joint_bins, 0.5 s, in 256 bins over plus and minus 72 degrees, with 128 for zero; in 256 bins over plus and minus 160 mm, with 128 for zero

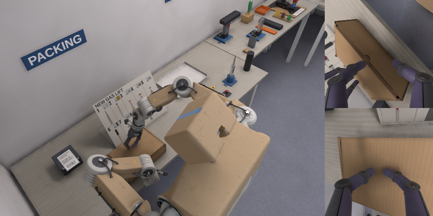R joints 102 1 -125 71 -38 18 -94, 493 -25 108, 13 33 -93, -9 -93 -34, 16, tips 0 -16 146, 0 16 147. L joints 97 1 -119 126 -54 -50 152, 333 11 101, 47 -39 -79, -43 68 -60, 51, tips 0 34 146, 0 -33 146. Torso joints 475. Base. Camera -166 434 1276, 45 -50 -74, -77 -64 -4

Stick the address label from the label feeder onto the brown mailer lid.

126 128 127 127 129 127 127 47 128 128 128 128 129 128 129 130 128 130 128 128 127 103 128 128 128 128 128 128 128 128 128 128
